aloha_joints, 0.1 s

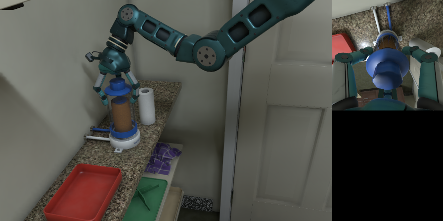R joints 2 40 71 36 -92 122, 614 41 170, 0 0 -100, -45 -89 0, 78, tips 0 -47 152, 41 24 152, -42 24 152. Torso joints 803. Base. Camera 60 717 608, 43 -75 -50, -88 -47 -5
[0.043, 0.696, 1.247, 0.623, -1.600, 2.123, 0.53, 0.000, -0.047, 0.152, 0.041, 0.024, 0.152, -0.042, 0.024, 0.152, 0.803, 0.000, 0.000, 0.000]

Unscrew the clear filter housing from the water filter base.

[0.055, 0.827, 0.986, 0.713, -1.802, 1.678, 0.43, 0.000, -0.034, 0.150, 0.022, 0.013, 0.148, -0.023, 0.014, 0.148, 0.803, 0.000, 0.000, 0.000]
